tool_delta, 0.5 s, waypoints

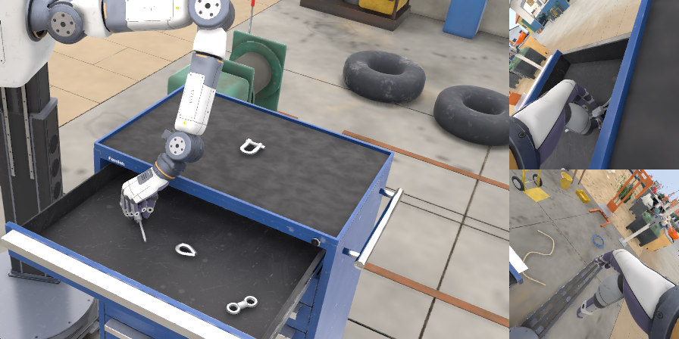R -599 637 1063, 0 100 0, -10 0 -99, 96, tips 15 -12 123, 21 106 124, 4 106 125, -13 107 122, -28 104 102. L -177 960 1207, 0 100 0, 95 0 32, 11, tips 15 -28 124, 15 -65 125, 7 -43 72, -9 -40 64, -21 -39 58. Base. Camera 1835, 6 55 83, 99 -12 0

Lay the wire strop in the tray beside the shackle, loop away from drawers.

R499500500 L503504382500500500489t502484496i502516495m500500494r499500495l501500496 B500500500
